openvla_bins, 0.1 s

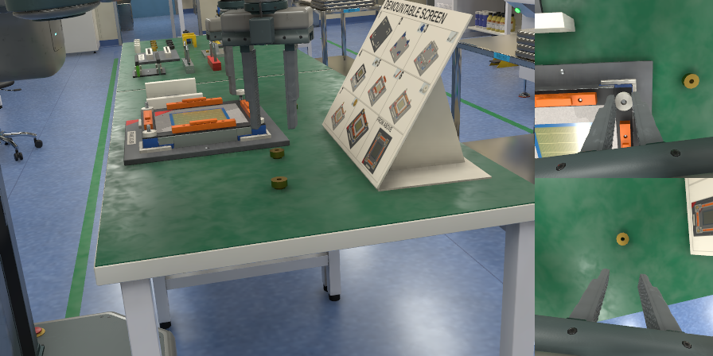R 10 -89 1024, 7 94 33, 97 1 -24, 46. L -64 -211 1566, 7 94 33, 95 -16 25, 25. Base. Camera 385, -7 -94 -33

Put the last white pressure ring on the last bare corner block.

128 128 128 128 128 128 92 128 131 129 128 128 128 0 128 128 128
